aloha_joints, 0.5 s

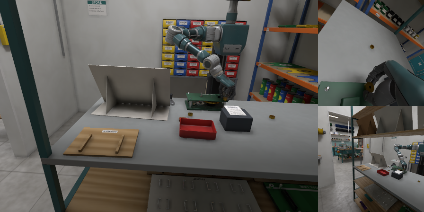R joints 91 57 -115 101 -78 31 155, 527 -157 82, 0 0 -100, 53 85 0, 19, tips 17 30 124, 23 63 124, 6 64 125, -10 43 56, -22 42 51. Torso joints 760. Base. Camera 1533 -608 455, -92 6 -39, 5 100 2
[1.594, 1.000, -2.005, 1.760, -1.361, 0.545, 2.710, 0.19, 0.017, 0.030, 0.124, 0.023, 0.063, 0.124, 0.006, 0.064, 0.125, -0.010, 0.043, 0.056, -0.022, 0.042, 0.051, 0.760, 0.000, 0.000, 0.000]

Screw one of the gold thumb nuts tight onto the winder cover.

[1.469, 0.936, -1.824, 1.563, -1.031, 0.846, 2.021, 0.23, 0.017, 0.029, 0.124, 0.024, 0.066, 0.125, 0.006, 0.066, 0.126, -0.011, 0.043, 0.056, -0.022, 0.042, 0.051, 0.760, 0.000, 0.000, 0.000]
